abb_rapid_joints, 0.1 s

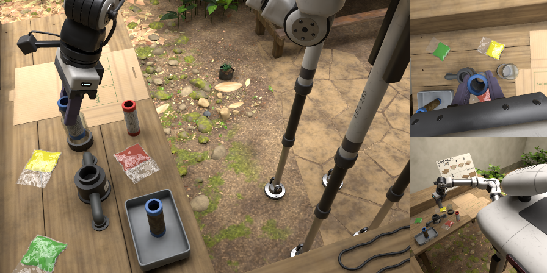R joints 35 110 -82 97 -87 80 51, 804 169 985, 39 10 -92, 26 -97 0, 31. Torso joints 538. Camera 660 751 1517, -14 -65 -75, -98 21 0
MoveAbsJ [34.8,110.2,-82.2,97.3,-87.1,79.7,50.6], vmax, fine, tool0;
g_MoveTo 30.6;
Set_torso [538.3];

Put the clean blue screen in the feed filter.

MoveAbsJ [29.2,110.0,-83.2,95.7,-87.6,79.0,51.0], vmax, fine, tool0;
g_MoveTo 19.0;
